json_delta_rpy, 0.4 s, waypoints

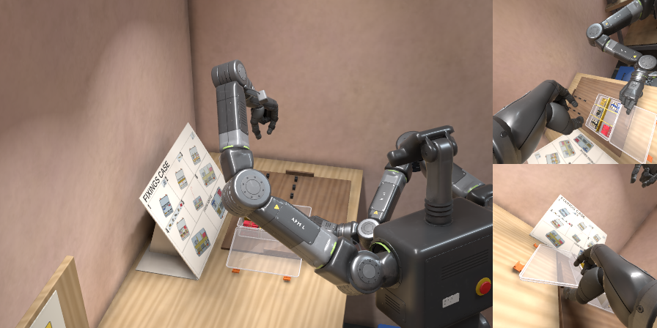R 393 203 47, 44 49 -76, 55 52 65, 33, tips 15 14 124, 15 79 125, 6 43 74, -10 40 66, -21 39 60. L 502 254 384, 0 0 -100, -26 97 0, 12, tips 15 -28 124, 15 -66 125, 6 -43 74, -10 -40 66, -21 -39 60. Camera -765 920 1221, 75 -36 -55, -44 -90 -1

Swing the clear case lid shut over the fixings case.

{"right": {"position": {"x": -17.4, "y": 15.8, "z": 25.6}, "rotation": {"roll": 5.5, "pitch": 8.2, "yaw": -5.6}, "grip": 0.35, "thumb": {"thumb_x": -0.3, "thumb_y": 0.5, "thumb_z": 1.0}, "middle": {"middle_x": 0.0, "middle_y": 0.9, "middle_z": -1.5}, "ring": {"ring_x": 0.0, "ring_y": 0.0, "ring_z": -0.5}, "little": {"little_x": 0.3, "little_y": -0.2, "little_z": 0.2}}, "left": {"position": {"x": -0.2, "y": -0.4, "z": 0.3}, "grip": 0.11, "thumb": {"thumb_x": 0.1, "thumb_y": 0.2, "thumb_z": 0.0}, "index": {"index_x": -0.6, "index_y": 0.5, "index_z": -0.1}, "middle": {"middle_x": -0.1, "middle_y": -0.1, "middle_z": 0.0}, "ring": {"ring_x": 0.0, "ring_y": -0.1, "ring_z": 0.0}, "little": {"little_x": -0.4, "little_y": -1.0, "little_z": -1.4}}}
